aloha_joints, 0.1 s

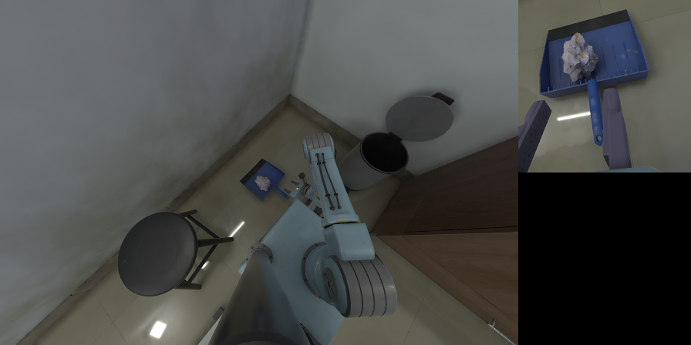R joints -44 99 -16 109 -9 -104 -155, 337 284 210, 4 82 -57, 100 -4 1, 52. Torso joints 200. Camera -18 222 1161, 27 24 -93, 67 -74 0
[-0.775, 1.725, -0.279, 1.901, -0.159, -1.821, -2.705, 0.73, 0.200]

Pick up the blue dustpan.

[-0.788, 1.771, -0.271, 1.845, -0.157, -1.806, -2.711, 0.73, 0.200]
